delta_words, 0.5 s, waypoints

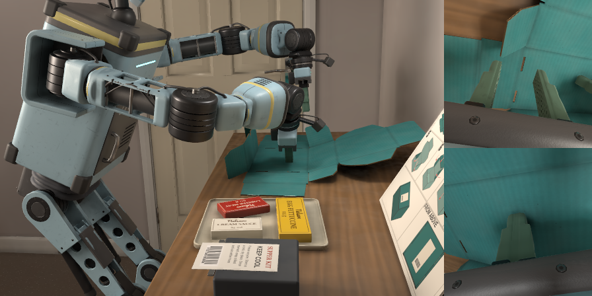R 172 375 1247, 9 90 43, -16 44 -89, 0. L 249 265 1418, 7 99 -15, -21 -13 -97, 41. Base. Camera 390, -1 26 97, 100 5 0

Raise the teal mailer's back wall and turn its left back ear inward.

R right 1 down 22 tipnear 1 tipleft 1 open 1 L right 27 down 31 away 28 tipnear 5 cw 1 tipleft 1 B500500500
